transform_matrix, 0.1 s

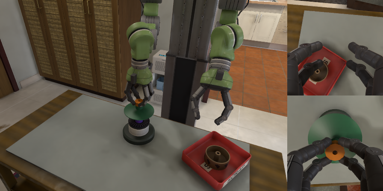R 563 -39 1035, 0 0 -100, 6 100 0, 10, tips 19 -13 146, 18 13 146, -18 13 146, -18 -14 146. L 630 226 1092, 57 2 -82, 5 -100 1, 43, tips 18 30 147, 18 -29 147, -18 -30 146, -18 29 146. Base. Camera 1142 232 1467, -77 -34 -54, -41 91 2
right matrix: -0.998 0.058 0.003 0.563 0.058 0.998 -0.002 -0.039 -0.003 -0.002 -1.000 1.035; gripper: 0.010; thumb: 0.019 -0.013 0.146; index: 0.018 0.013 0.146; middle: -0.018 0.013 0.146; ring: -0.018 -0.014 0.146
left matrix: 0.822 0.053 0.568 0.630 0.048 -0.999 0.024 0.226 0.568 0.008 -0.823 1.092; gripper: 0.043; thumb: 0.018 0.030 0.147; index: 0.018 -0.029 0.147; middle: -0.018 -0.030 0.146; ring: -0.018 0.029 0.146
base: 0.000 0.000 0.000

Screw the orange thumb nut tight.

right matrix: -0.850 0.527 0.000 0.564 0.527 0.850 -0.003 -0.039 -0.002 -0.003 -1.000 1.035; gripper: 0.000; thumb: 0.018 -0.006 0.143; index: 0.018 0.001 0.141; middle: -0.018 0.003 0.142; ring: -0.018 -0.004 0.141
left matrix: 0.822 0.053 0.567 0.630 0.048 -0.999 0.024 0.225 0.568 0.008 -0.823 1.092; gripper: 0.044; thumb: 0.019 0.030 0.146; index: 0.018 -0.030 0.147; ring: -0.018 0.030 0.146
